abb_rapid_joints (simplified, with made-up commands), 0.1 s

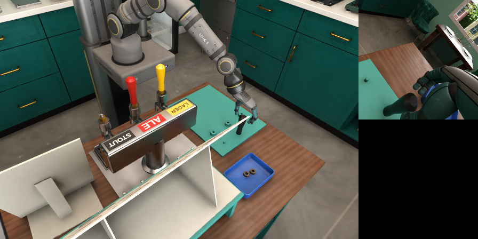R joints -11 47 7 82 -27 17 28, 616 160 107, -3 0 -100, 99 17 -3, 43, tips 12 12 104, 20 67 105, 5 68 105. Torso joints 553. Base. Camera 968 -458 747, -54 46 -71, 63 77 2
MoveAbsJ [-10.6,47.4,7.3,81.9,-27.0,17.0,27.7], v10, fine, tool0;
g_MoveTo 42.9;
Set_thumb [12.3,11.8,104.5];
Set_index [19.6,66.9,105.3];
Set_middle [5.3,67.7,105.1];
Set_torso [553.2];
Set_base [0.0,0.0,0.0];

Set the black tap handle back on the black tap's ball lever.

MoveAbsJ [-12.1,50.5,5.2,81.6,-27.5,13.6,29.0], v150, fine, tool0;
g_MoveTo 43.3;
Set_thumb [12.4,11.6,104.5];
Set_index [19.6,67.1,105.4];
Set_middle [5.5,68.6,106.0];
Set_base [0.1,0.0,0.0];
